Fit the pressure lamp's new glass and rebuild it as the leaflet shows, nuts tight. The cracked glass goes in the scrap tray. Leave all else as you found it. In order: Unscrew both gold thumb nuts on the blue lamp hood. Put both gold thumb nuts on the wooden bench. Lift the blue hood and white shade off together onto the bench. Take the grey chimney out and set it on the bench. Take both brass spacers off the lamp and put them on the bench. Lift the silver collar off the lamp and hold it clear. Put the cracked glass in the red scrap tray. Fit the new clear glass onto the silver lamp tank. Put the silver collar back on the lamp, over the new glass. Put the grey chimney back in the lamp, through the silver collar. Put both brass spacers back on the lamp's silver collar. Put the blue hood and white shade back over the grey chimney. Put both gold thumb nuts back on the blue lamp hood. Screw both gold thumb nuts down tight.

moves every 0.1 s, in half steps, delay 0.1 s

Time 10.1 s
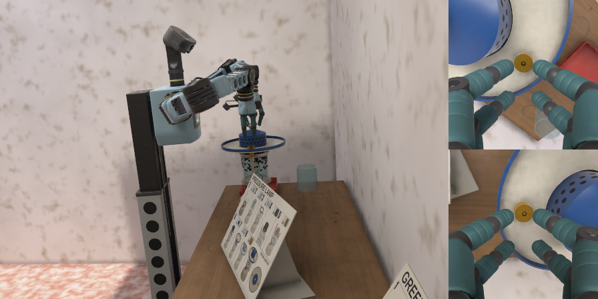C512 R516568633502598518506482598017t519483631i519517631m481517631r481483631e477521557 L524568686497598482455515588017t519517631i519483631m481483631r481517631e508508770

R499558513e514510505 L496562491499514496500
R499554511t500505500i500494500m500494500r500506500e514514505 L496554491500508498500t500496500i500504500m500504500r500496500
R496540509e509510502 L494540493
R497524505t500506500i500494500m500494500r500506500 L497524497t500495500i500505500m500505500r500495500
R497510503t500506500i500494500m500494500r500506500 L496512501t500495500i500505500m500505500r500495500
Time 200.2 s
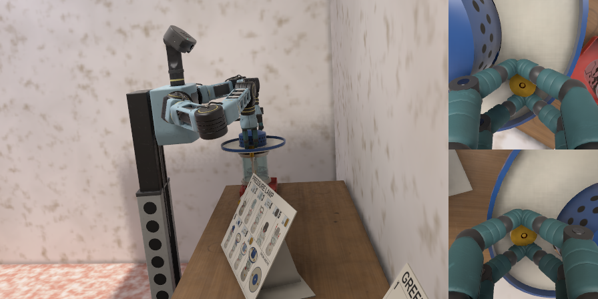C512 R517579635503598518501482598000t519495630i519503629m481506630r481498629e482541558 L524579684497598482464516592000t520502629i519490632m481497629r481506630e514529770

R499472502t499488501i500514502m500511501r500485502 L496472501t499515502i500493499m500486502r500511501
R498456500t499489501i500514502m500511501r500485502 L498456500t499512501m500485502r500512501
R496450501t500495500m500506501r500492501 L498448500t500505500r500506500
R494448493t500490500i500512500m500511500r500489500 L498448509t500510500i500490500m500489500r500511500
R493448479t500480500i500521500m500521500r500480500 L494448524t500520500i500479500m500480500r500520500e485472516
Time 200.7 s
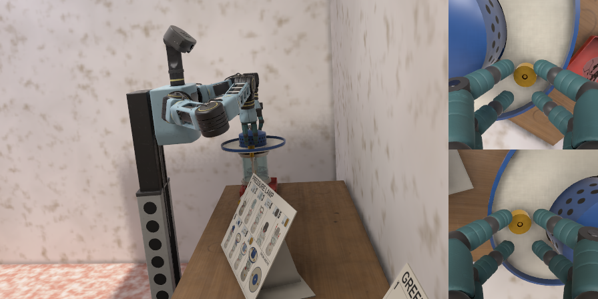C512 R517572635503598518501482598024t518480631i519520631m481519631r481480631e483539559 L524571684497598482464516592021t519519631i519482631m481480631r481519631e514526769

R491450457t500470500i500530500m500531500r500470500 L491450548t500530500i500469500m500471500r500530500e472478538
R487450431t500465500i500536500m500536500r500464500 L487448573t500535500i500463500m500464500r500536500
R483450414t500471499i500531499m500531499r500469499 L483450591t500529500i500468500m500469500r500532500
R480450404t500483499i500520499m500520499r500480499 L482450601t500518499
R479452400 L480452604i500490499m500490499r500510499
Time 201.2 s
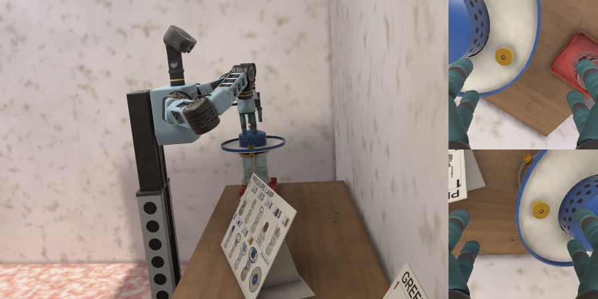C512 R514561621503598518501482598111t518436631i519563631m481563631r481438631e471534553 L522561698498598481464517592111t519564631i519437632m481437632r481563632e505523781

R481452398 L482452603i500497499e437522563
R481452398 L482452603e454560548
R481450398e451488492 L483452605e478594526
R483460416e445488493 L487460590e495594512
R489476447 L492478560e500566500
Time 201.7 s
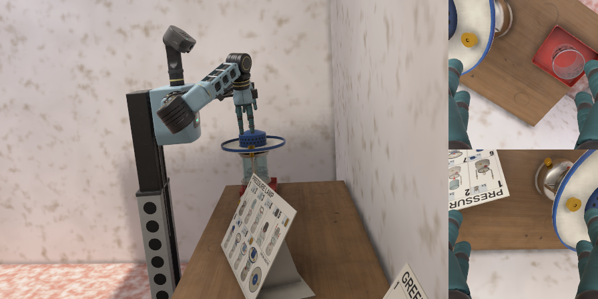C512 R511551600503598519501481598112t518434631i519566631m481566631r481434631e455532549 L518551719498598481465517592112t519566631i519434631m481434631r481566631e495535791

Le503526495
hold
hold
hold
hold
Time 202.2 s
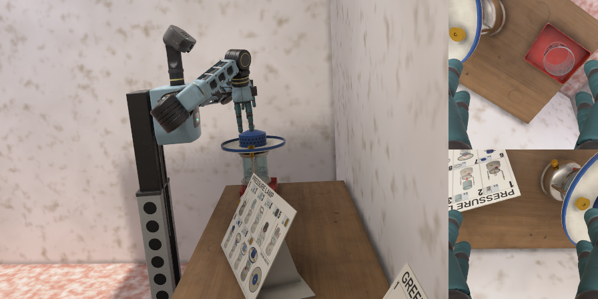C512 R510550597503598518501482598112t518434631i519566631m481566631r481434631e452531549 L518550722497598482464516592112t519566631i519434631m481434631r481566631e495538791

hold
L496498501
hold
L496498501
hold
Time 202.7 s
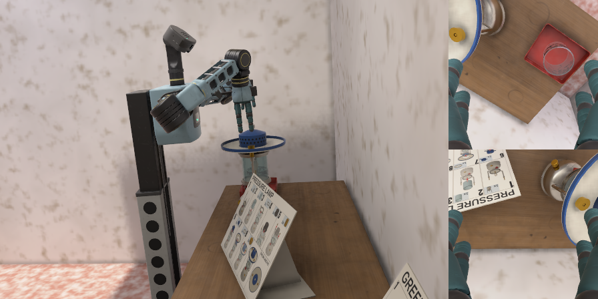C512 R510550597503598518501482598112t518434631i519566631m481566631r481434631e453531549 L518550722497598482464516592112t519566631i519434631m481434631r481566631e495538791

hold
hold
hold
hold
hold
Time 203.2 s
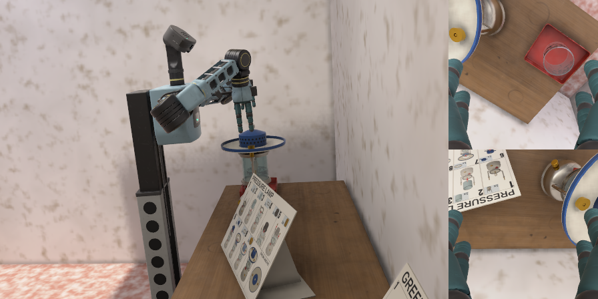C512 R510550597503598518501482598112t518434631i519566631m481566631r481434631e453531549 L518550722497598482464516592112t519566631i519434631m481434631r481566631e495538791

done
